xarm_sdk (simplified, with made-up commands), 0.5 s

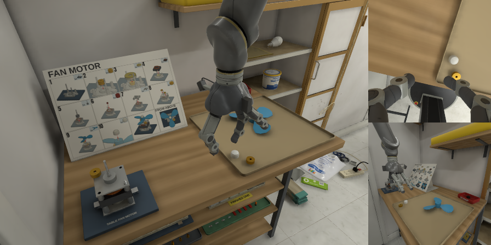R 516 185 108, 0 0 -100, 21 -98 0, 53, tips 0 -40 176, 30 125 157, 0 37 178, -30 125 156. Base. Camera 117 463 488, 78 -32 -55, -41 -91 -5
arm.set_servo_cartesian([516.1, 184.8, 107.9, -179.9, -0.1, 12.0])
arm.set_gripper_position(298)
arm.move_thumb(0.0, -39.9, 175.5)
arm.move_index(30.3, 124.6, 156.7)
arm.move_middle(0.0, 36.9, 177.9)
arm.move_ring(-30.3, 125.2, 156.4)
base.move(0.0, 0.0, 0.0)

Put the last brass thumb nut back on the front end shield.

arm.set_servo_cartesian([503.4, 107.2, 64.2, -179.8, -0.1, 14.7])
arm.set_gripper_position(303)
arm.move_thumb(0.0, -39.8, 175.6)
arm.move_index(30.3, 124.5, 156.6)
arm.move_middle(0.0, 37.2, 177.9)
arm.move_ring(-30.3, 125.2, 156.3)
